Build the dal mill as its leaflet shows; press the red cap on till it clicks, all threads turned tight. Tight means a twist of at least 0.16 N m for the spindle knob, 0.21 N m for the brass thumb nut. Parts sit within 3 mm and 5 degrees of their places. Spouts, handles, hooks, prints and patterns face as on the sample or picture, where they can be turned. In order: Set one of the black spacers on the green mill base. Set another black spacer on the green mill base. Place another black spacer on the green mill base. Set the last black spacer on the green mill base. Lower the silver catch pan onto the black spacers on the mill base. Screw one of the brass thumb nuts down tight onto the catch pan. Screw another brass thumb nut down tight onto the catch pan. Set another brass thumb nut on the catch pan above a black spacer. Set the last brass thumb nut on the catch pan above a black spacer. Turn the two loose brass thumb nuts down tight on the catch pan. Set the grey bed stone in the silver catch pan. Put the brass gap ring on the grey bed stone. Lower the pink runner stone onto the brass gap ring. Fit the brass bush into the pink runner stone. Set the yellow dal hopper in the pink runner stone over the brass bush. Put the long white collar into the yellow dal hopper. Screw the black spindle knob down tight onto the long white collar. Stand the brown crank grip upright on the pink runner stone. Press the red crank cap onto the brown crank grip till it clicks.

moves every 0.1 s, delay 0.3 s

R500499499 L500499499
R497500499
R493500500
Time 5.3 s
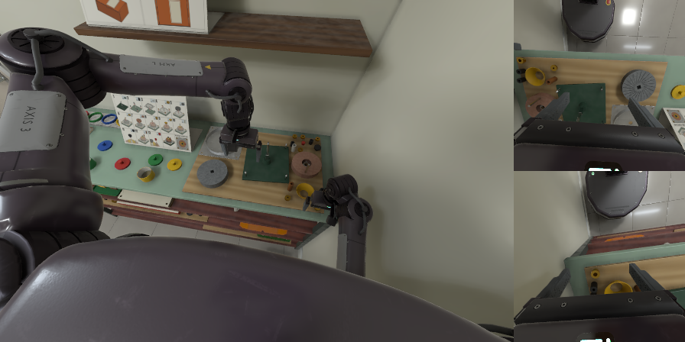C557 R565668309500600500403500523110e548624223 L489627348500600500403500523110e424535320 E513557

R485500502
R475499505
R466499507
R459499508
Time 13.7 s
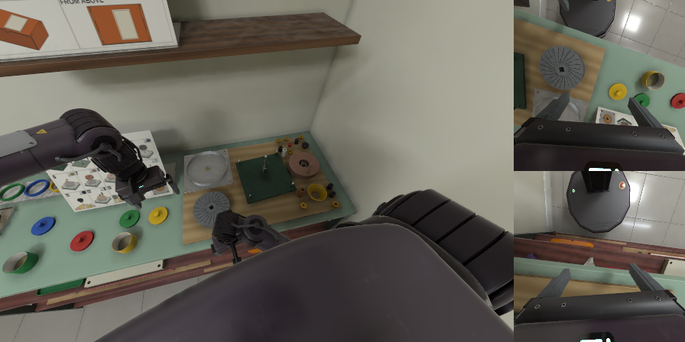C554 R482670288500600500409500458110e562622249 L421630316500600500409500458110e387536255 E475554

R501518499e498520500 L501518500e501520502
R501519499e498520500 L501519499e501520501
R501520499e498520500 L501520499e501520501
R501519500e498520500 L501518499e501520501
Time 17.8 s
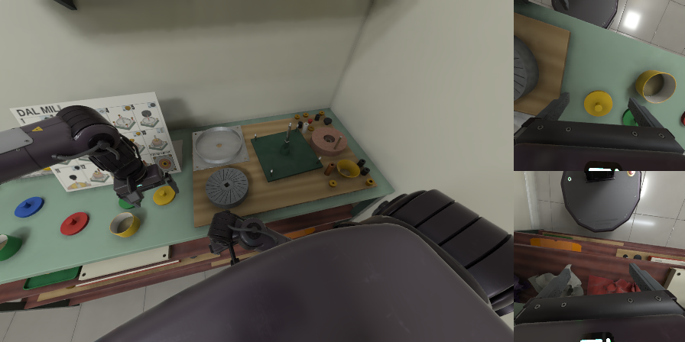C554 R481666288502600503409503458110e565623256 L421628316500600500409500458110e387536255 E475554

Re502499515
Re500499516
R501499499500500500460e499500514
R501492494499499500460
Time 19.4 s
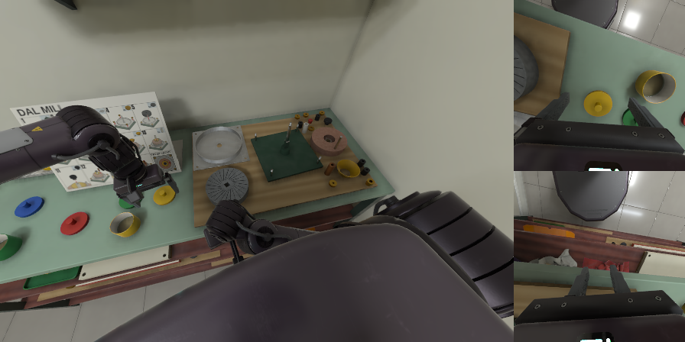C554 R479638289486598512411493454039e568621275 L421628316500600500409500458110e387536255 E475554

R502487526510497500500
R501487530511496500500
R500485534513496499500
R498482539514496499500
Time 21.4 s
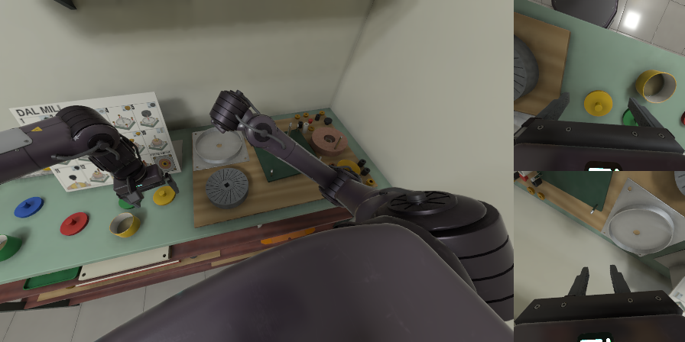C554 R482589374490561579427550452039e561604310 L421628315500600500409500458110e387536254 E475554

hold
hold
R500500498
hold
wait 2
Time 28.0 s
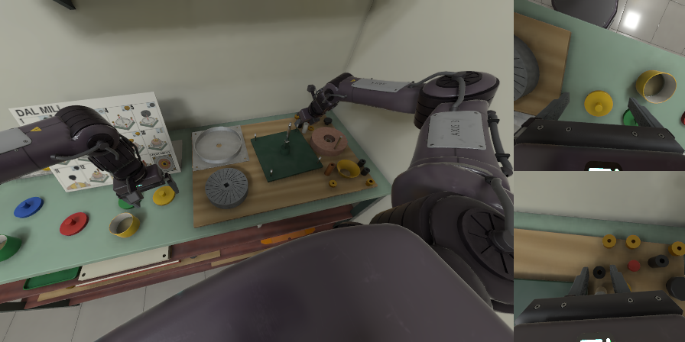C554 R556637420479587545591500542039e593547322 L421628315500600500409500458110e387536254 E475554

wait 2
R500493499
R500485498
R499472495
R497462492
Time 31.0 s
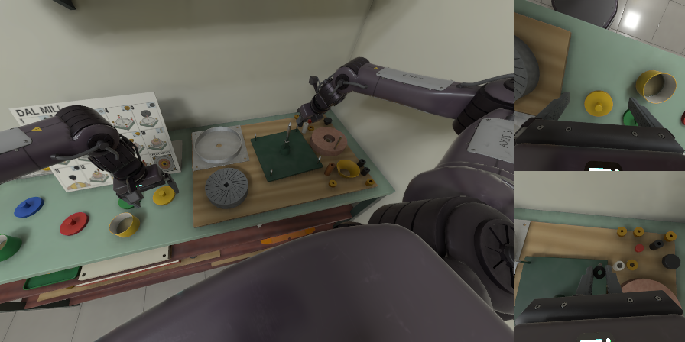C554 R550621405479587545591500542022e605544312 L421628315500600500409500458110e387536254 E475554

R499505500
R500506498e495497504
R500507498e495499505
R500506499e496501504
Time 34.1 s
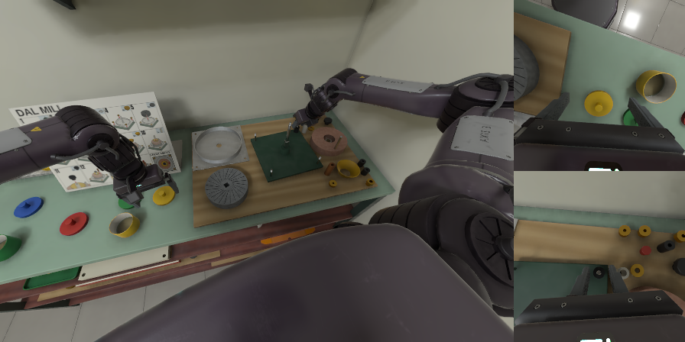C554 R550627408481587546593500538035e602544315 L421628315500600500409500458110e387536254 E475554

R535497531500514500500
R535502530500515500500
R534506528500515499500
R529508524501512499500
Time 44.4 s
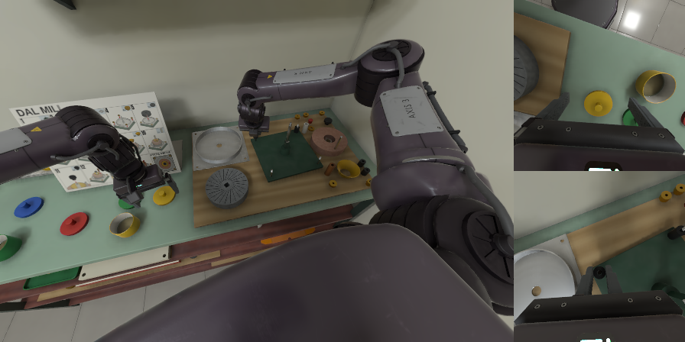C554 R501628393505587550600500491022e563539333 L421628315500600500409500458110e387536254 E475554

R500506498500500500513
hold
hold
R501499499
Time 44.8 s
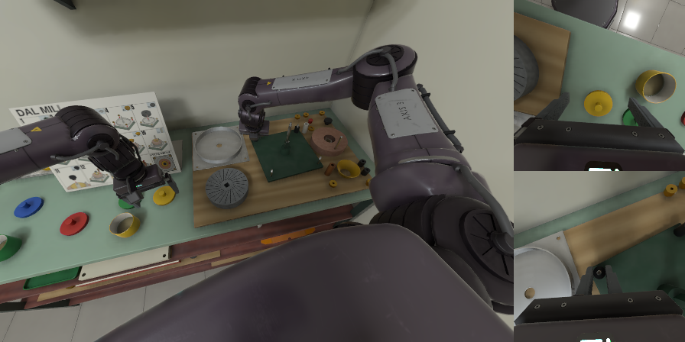C554 R502633392505587550600500491022e562541334 L421628315500600500409500458110e387536254 E475554

hold
hold
hold
R500494499 L500496499
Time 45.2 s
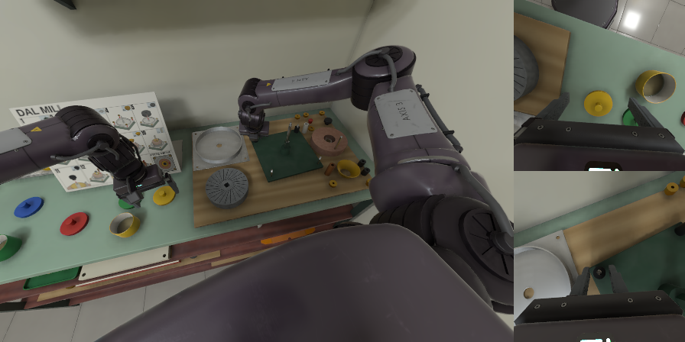C554 R502633393505587550600500491035e562542334 L421628315500600500409500458110e387536254 E475554

R500486500 L500492499e503493502
R498476504 L501487499e504484500
R495468510 L501484498
R490465519 L500486498
R486466527 L500490499
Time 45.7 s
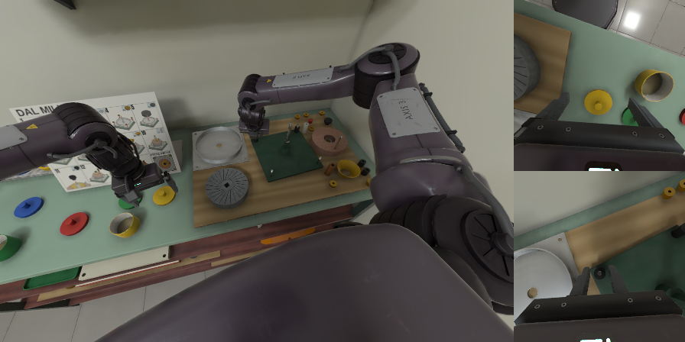C554 R502629393505587550600500491035e563540334 L421626315500600500409500458110e387534253 E475554

R485470529
R487475526
R492482518
R496488509
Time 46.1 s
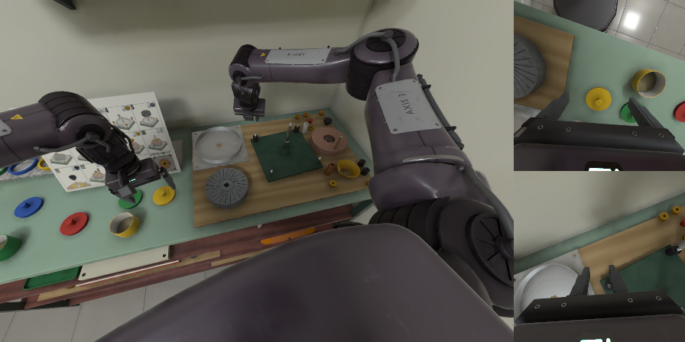C554 R497614403505587550600500491035e557535334 L421620315500600500409500458110e388530253 E475554

R499494503
hold
hold
hold
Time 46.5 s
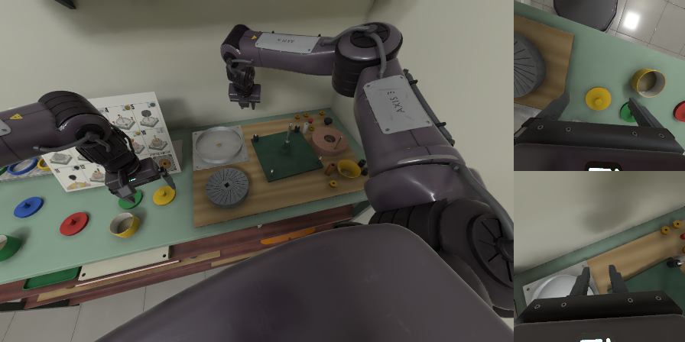C554 R493607410505587549600500491035e550533333 L421620315500600500409500458110e388530252 E475554

L500499499
hold
L501498498
hold
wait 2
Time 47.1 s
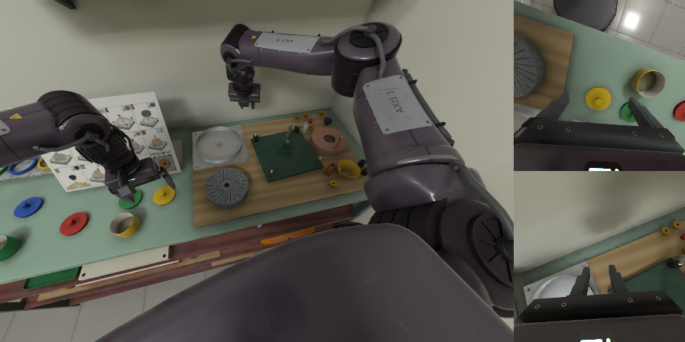C554 R493607411505587550600500491035e549533333 L421620315500600500409500458110e388530252 E475554

B500500497
B500502487
B500505473
B499508460
B499510449
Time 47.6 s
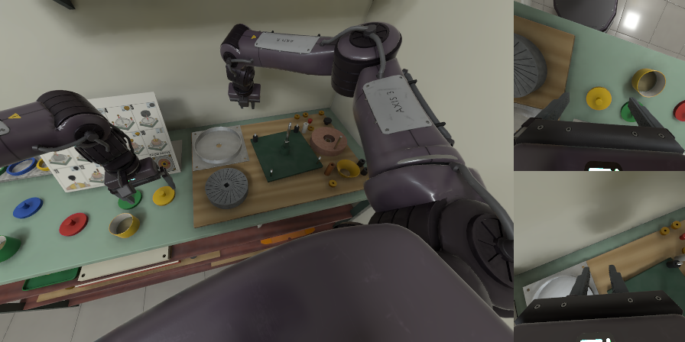C554 R493607411505587550600500491035e549533334 L422620315500600500409500458110e388530252 E475554

B500511440
B500513433
B500513430
B500513428
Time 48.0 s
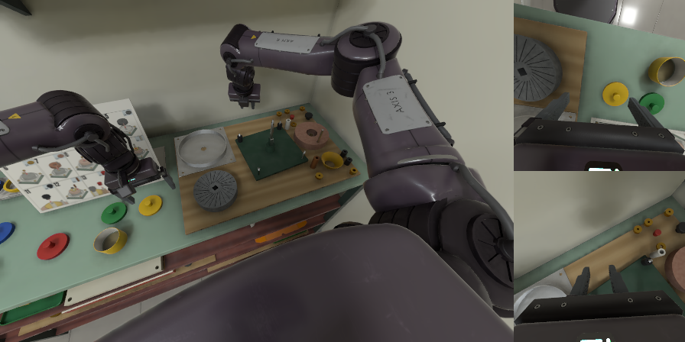C554 R493607411505587550600500491035e549533333 L422620315500600500409500458110e388530252 E475554

B500513431
B500513435
L500499498 B500511442
B500509452
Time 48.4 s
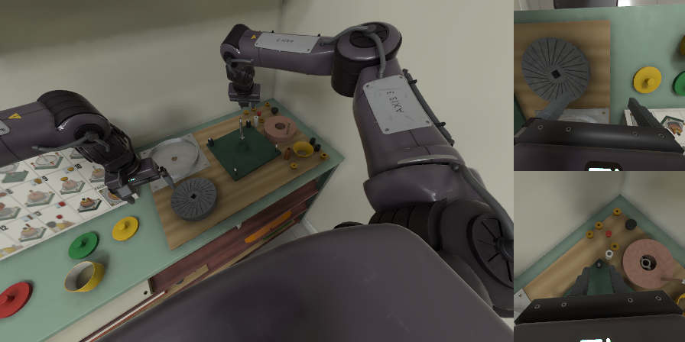C554 R493608411505587550600500491035e547533335 L422620315500600500409500458110e388530249 E475554

B499506464
B499504476
B500502490
hold
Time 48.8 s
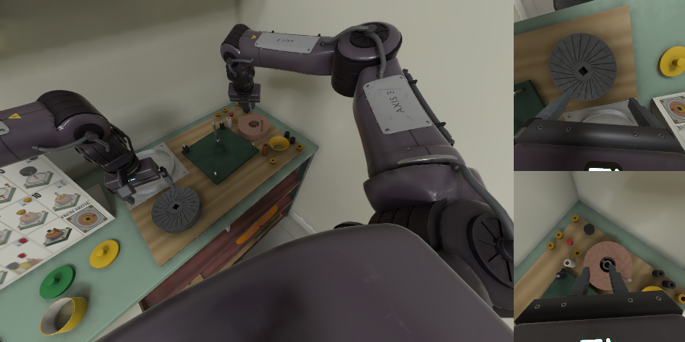C554 R493607411505587550600500491035e548533334 L421620315500600500409500458110e388530251 E475554

hold
hold
hold
hold
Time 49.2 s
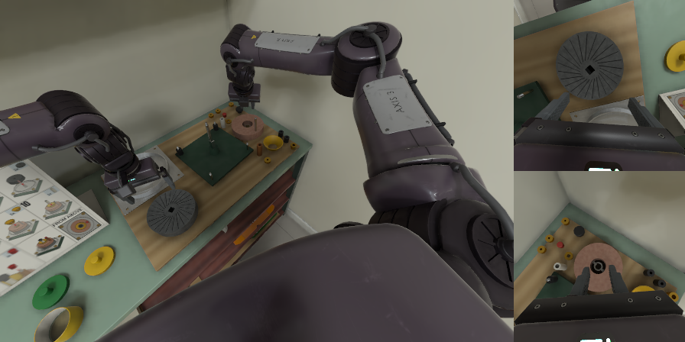C554 R493607411505587550600500491035e549533333 L421620315500600500409500458110e388530252 E475554

R507499497500500500512
R514500496
R525502495
R536504493500499500500
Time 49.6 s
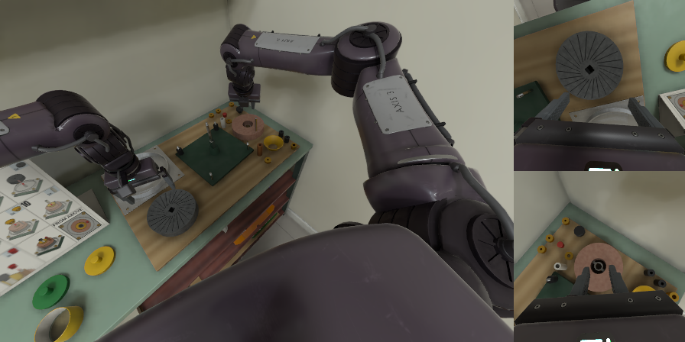C554 R494608410505587550600500491035e551533333 L421620315500600500409500458110e388530252 E475554

R545508492
R548514491500499500500
R545521491500498500500
R540528492
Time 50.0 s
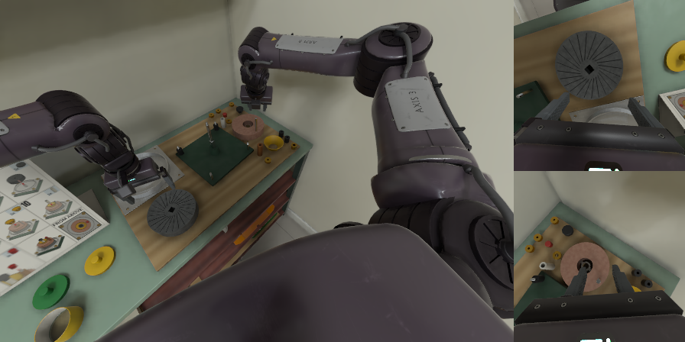C554 R506609408505587550600500492047e561533333 L421620315500600500409500458110e388530252 E475554

R532531494500499500500
R525530495
R516522496e508508497
R509513496e502502499
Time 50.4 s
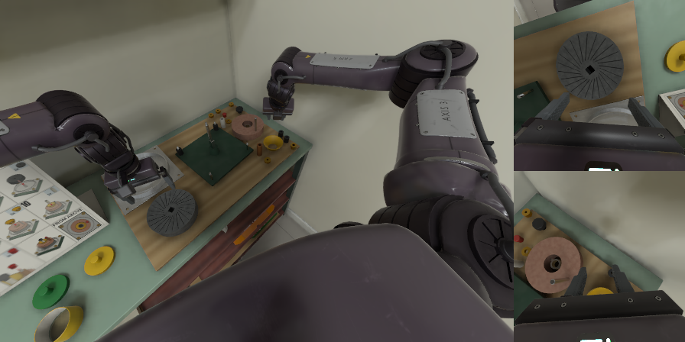C554 R525620405504587550600500493047e579538329 L421620315500600500409500458110e387530252 E475554

R503505497
hold
hold
hold
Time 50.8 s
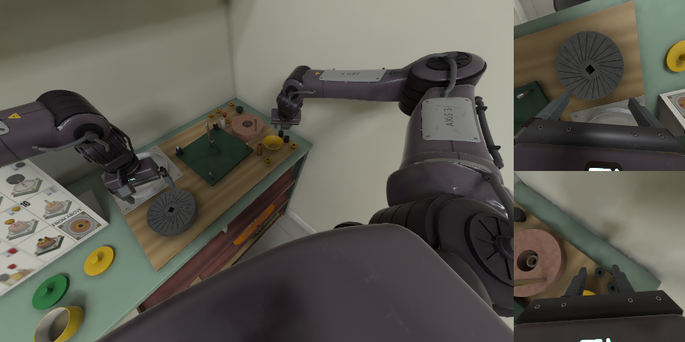C554 R531629404503587550600500494047e585541326 L421620315500600500409500458110e388530252 E475554

hold
hold
R499498499
hold
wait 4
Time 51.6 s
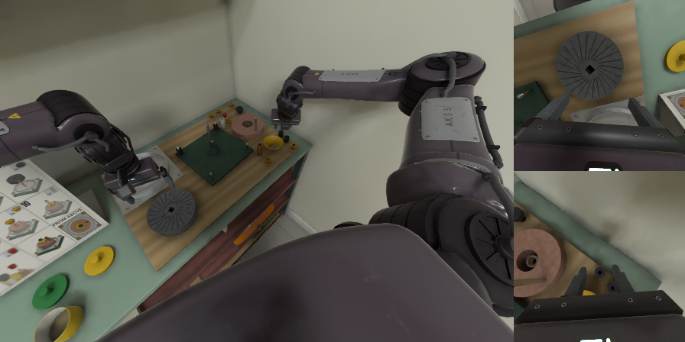C554 R531629404503587550600500494047e585541326 L421620315500600500409500458110e388530252 E475554

hold
R500503498
R499509498
R499516499500499501500
R499520499
R500517499
R500511498
R500504498
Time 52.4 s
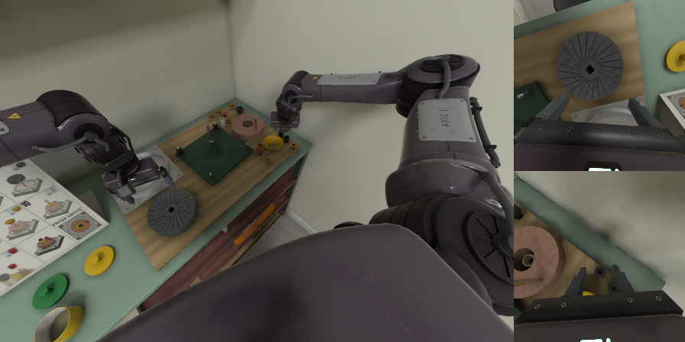C554 R531633404503587550600500494047e584543327 L421620315500600500409500458110e388530252 E475554

hold
hold
R500499499501500500460
R499499499500500500460
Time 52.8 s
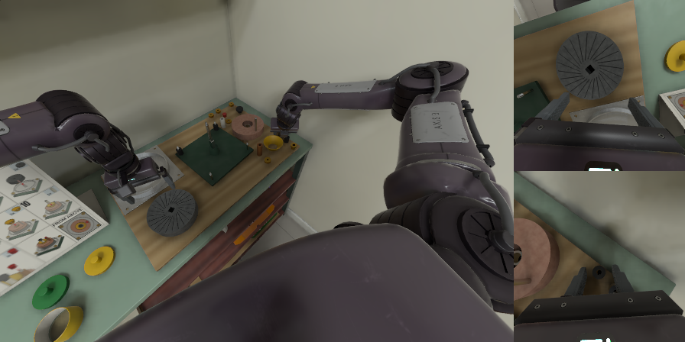C554 R531639404502587550600501495047e583545327 L421620315500600500409500458110e388530252 E475554

R500499499500500499460
hold
R500499498500500500461
hold
hold
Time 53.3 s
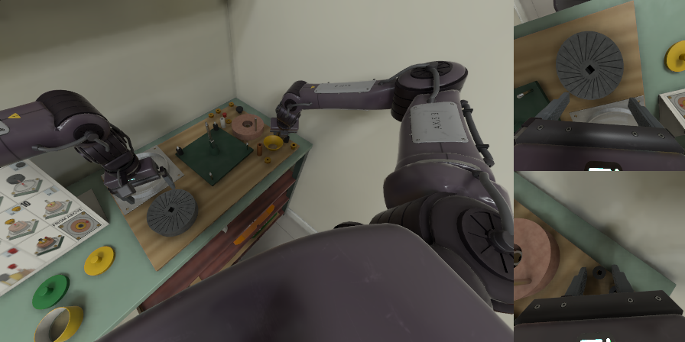C554 R531639404503587550600500495032e583545328 L421620315500600500409500458110e388530252 E475554

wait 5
R500492499
R499484498
R494473494
R487464489
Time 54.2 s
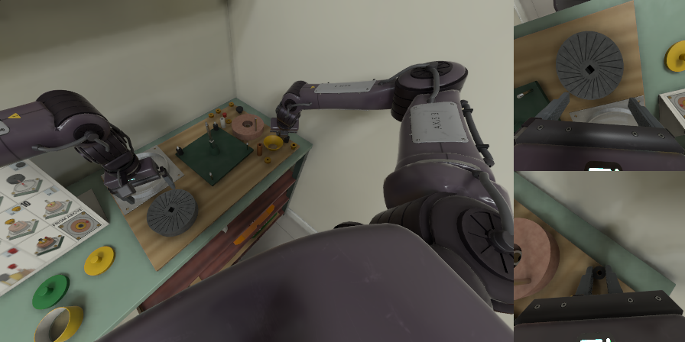C554 R531639404502587550600500495022e583545328 L421620315500600500409500458110e388530252 E475554

R478462481
R470466474e486483504
R464476470
R460485468
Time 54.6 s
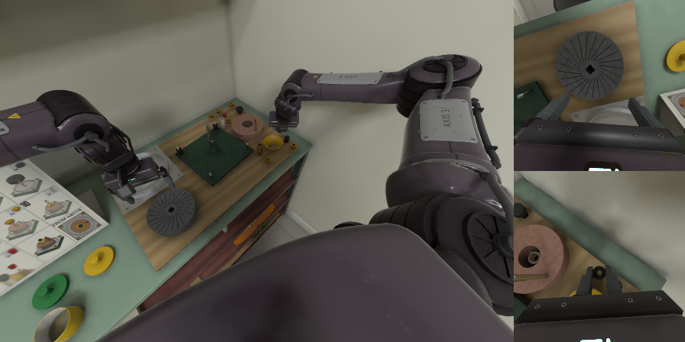C554 R527626401502587550600501495022e584540326 L421620315500600500409500458110e387530252 E475554

R458496467
R459505467
R463510469
R468511473e467501507
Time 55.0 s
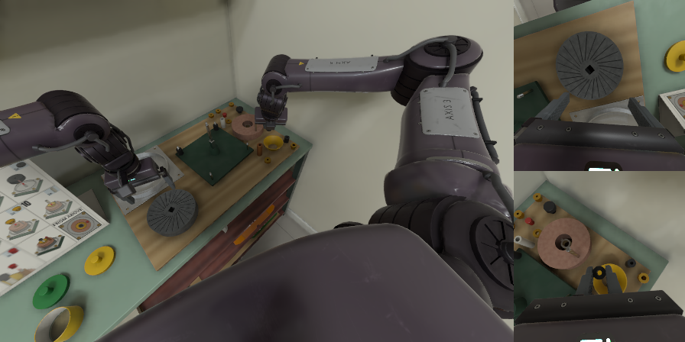C554 R513617390502586550600500495022e578536329 L421620315500600500409500458110e388530253 E475554

R477509480
R486506488
R494502494
R500500498
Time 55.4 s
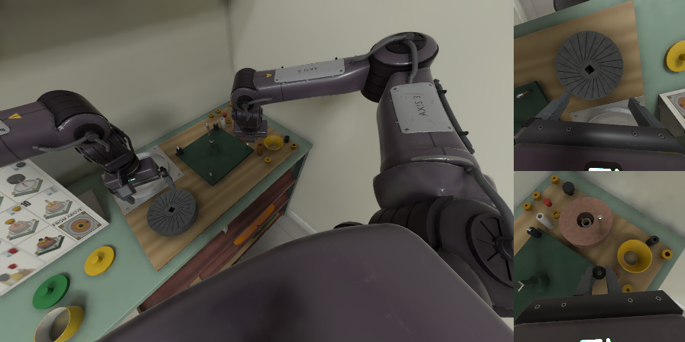C554 R496621377503587550600500495022e563536333 L421620315500600500409500458110e388530252 E475554

hold
hold
hold
hold
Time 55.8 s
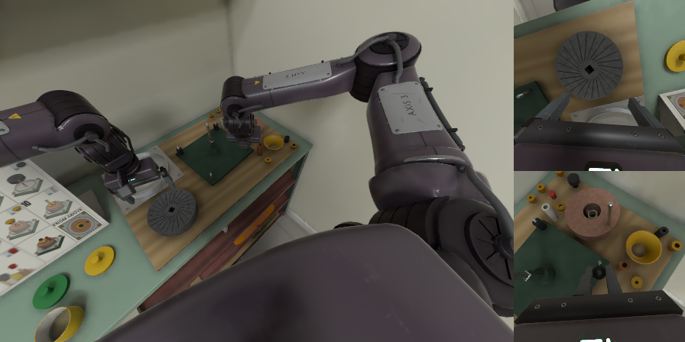C554 R493623374503587550600500495022e560537334 L421620315500600500409500458110e388530252 E475554

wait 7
R501500505
R502500510
R502500511
R501501511
R501504506
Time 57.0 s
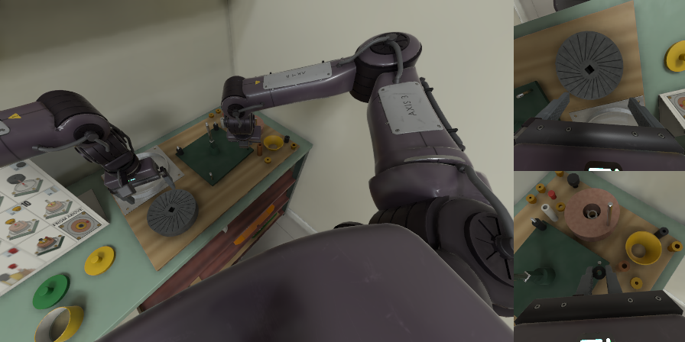C554 R493623375503587550600500495022e560537334 L421620315500600500409500458110e388530253 E475554

R500506501
R500507498
R501507498
R501505499
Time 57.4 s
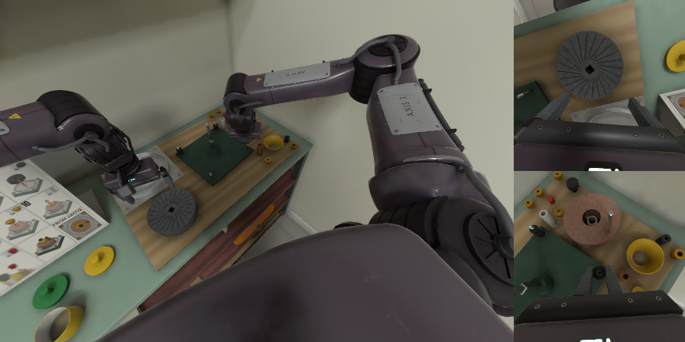C554 R493625379503587550600500495022e559538334 L421620315500600500409500458110e388530252 E475554

R500503499
R500502499
R500502499
R500501499
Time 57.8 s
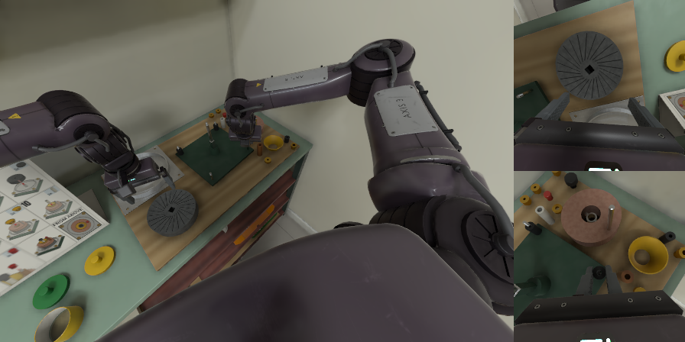C554 R493627379503587550600500495022e559539334 L421620315500600500409500458110e388530252 E475554

hold
hold
hold
R501503499
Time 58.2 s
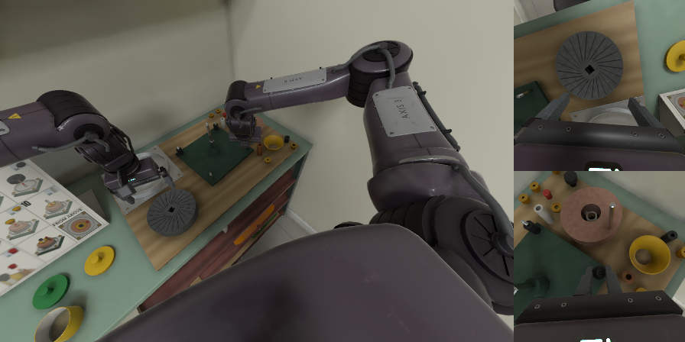C554 R493628379503587550600500495022e559540334 L421620315500600500409500458110e388530252 E475554

R501508499
R501512499
R500512499
R500509499
R500505499500500500513
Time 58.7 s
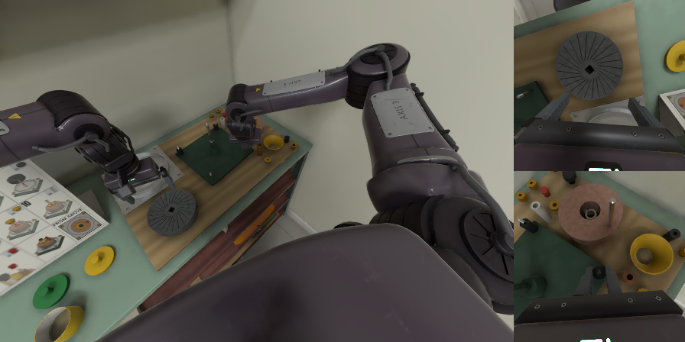C554 R493632379503587550600500495022e558541334 L421620315500600500409500458110e388530252 E475554

R501502499
hold
hold
hold
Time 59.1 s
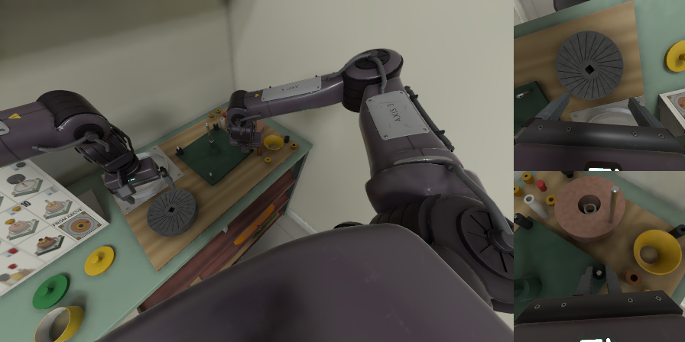C554 R493635379503587550600500495022e558543334 L421620315500600500409500458110e388530252 E475554

hold
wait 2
R500493499 L500499500500504500500e504494503
R501487499501501500500 L500498500500509500500e506489503
R503480499501505500500 L500496501500516500500
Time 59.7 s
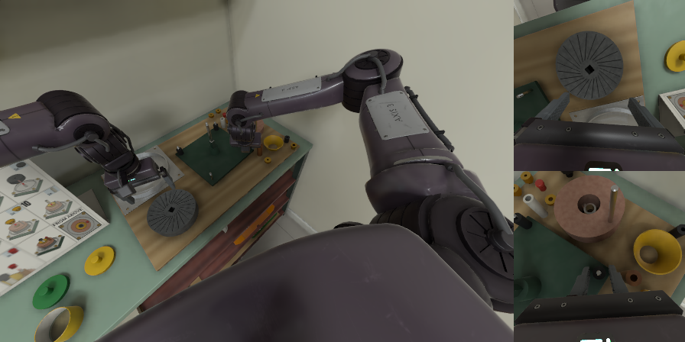C554 R493635379503587550600500495035e558543335 L421620315500600500409500458110e388530252 E475554

R507476500500510500504 L499496502500523500500
R515479503499514500500e494487499 L498495503500529500500e507491505
R524485508500517500500e497481497 L498495505500532500500
R535491512500518500500e501480496 L498495505500533500500
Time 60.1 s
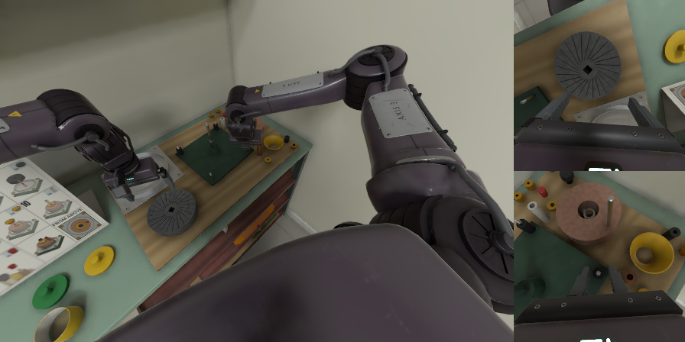C554 R494628380505586550599500489035e558540334 L421619316500600500403500476110e390526253 E475554

R543495515500518500500e509490497 L499495504500533500500
R545498515500517500500e514499498 L499494504500533500500
R544502514500517500500 L499494504501534501500
R541505513500518500500 L499495504501534500500
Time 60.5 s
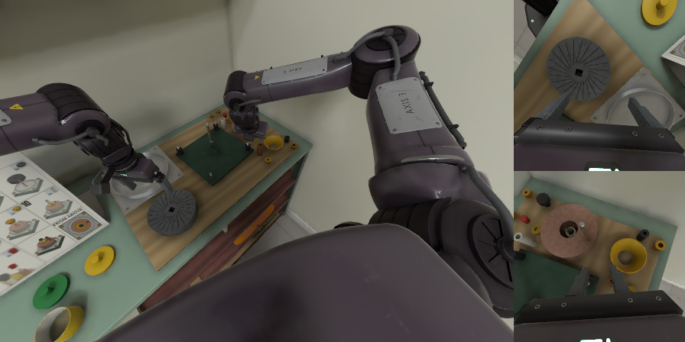C554 R504623383516587547595500467039e558533333 L420618318500600499402500519110e392522254 E475554

R539508512500518499500 L498495504500533500500
R534509511500516499500 L497495504500533500500
R530509509500514500500 L497494505500533500500
R522507505501510500500 L498494504500533500500
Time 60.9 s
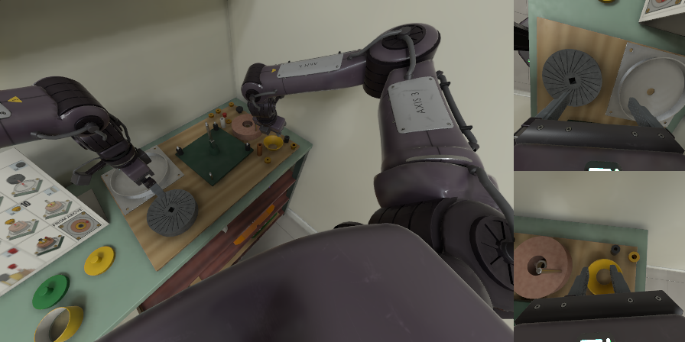C554 R525625391529587540580501440039e565535332 L419615321500600500429500570110e395518255 E475554

R513505502501506500500 L499495503500533500500e505499505
R505501500 L497495504500533500500e504500505
L497495504500533500500e503502506
L497495504501533500500e504500505
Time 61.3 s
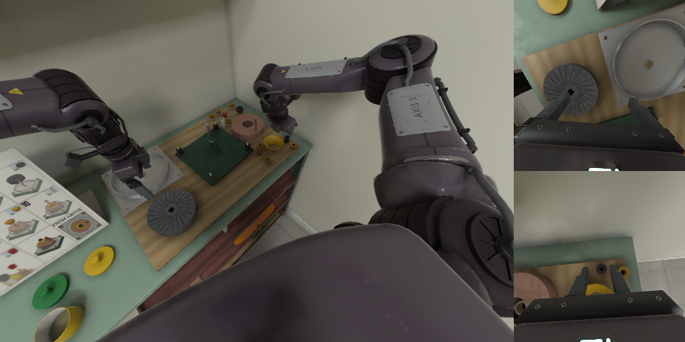C554 R536628394536587534568500427039e567538332 L418613323500600499466501594110e397516255 E475554

L498495503500533500500e506498505
L499494503500531500500e504501505
L498495503500526500500e502503505
R500499499 L498497502500518500500e503501504
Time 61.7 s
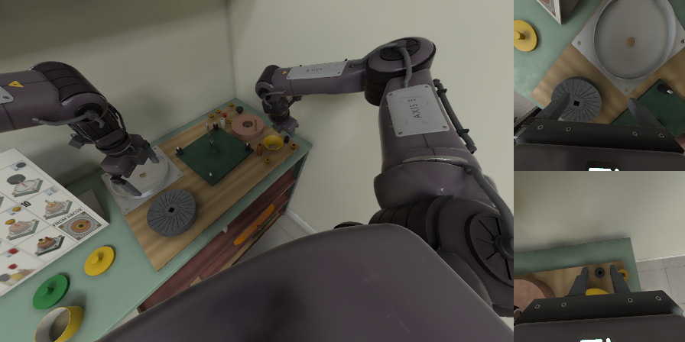C554 R538629394537587534567501425039e567538332 L417611325500600500517500599110e398516256 E475554

L499498500501511500500
L500499499501506500500
hold
hold
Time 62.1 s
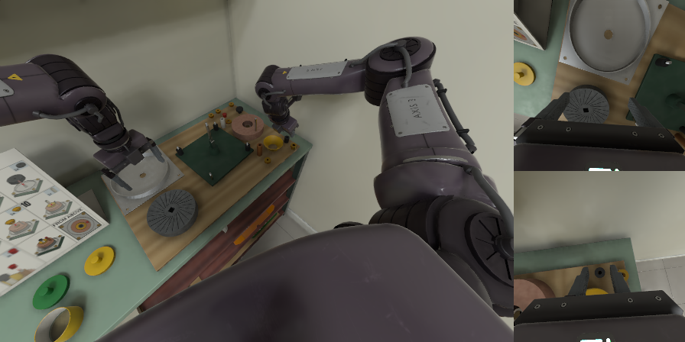C554 R538629395537587534567501426039e567538332 L417609327500600500555500584110e399515257 E475554

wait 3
R500503498
R500508499
R500515499
R499520499
